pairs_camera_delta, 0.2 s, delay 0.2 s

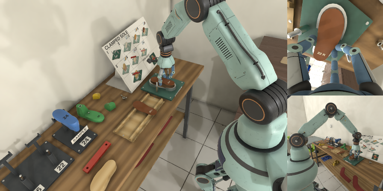R 127 -105 1192, 7 73 68, 55 -60 58, 38, tips 0 -61 148, 8 5 146, -10 4 147. Base. Camera 801, -7 -73 -68

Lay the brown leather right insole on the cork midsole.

position x=+1 y=+15 z=+14 rotation rx=+0.3 ry=-0.3 rz=+0.0 grip=-4 thumb thumb_x=+0 thumb_y=+4 thumb_z=+0 index index_x=+0 index_y=-1 index_z=+0 middle middle_x=+1 middle_y=-4 middle_z=-1
